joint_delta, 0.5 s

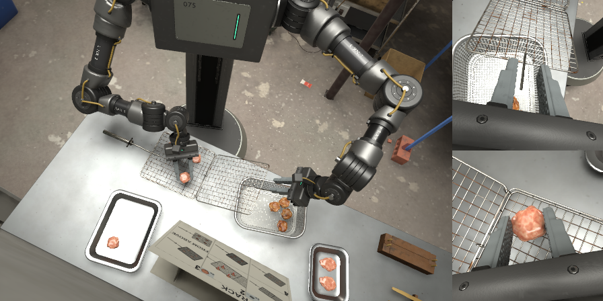R joints 34 22 -71 116 -17 -82 -103, 483 -32 61, 66 20 -72, 29 -96 0, 36. L joints 94 47 -108 84 -57 43 -153, 528 266 187, -20 -64 -74, -95 31 0, 23. Torso joints 782. Base. Camera 876 32 1137, -43 6 -90, -8 99 11

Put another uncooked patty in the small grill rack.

R601513298451631550558515 L501502501503500499501500 B500500500
